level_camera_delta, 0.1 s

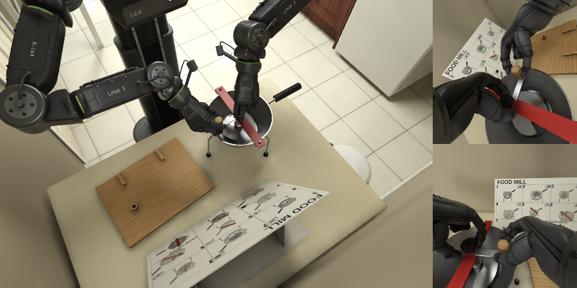R -2 674 433, 63 75 21, 31 0 -95, 29, tips 12 19 105, 20 60 106, 5 60 105, -9 34 55, -18 33 50. L 56 675 473, 1 100 3, 10 -3 99, 29, tips 12 -18 105, 20 -60 106, 5 -60 105, -8 -35 48, -18 -35 43. Base. Camera 857, -1 88 47, 100 1 0

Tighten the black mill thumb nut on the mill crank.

R500500500t500500500i500500500m500500500r500500500l500500500 L500498497497459500500t500500500i500500500m500500500r500500502l500500501 B500500500
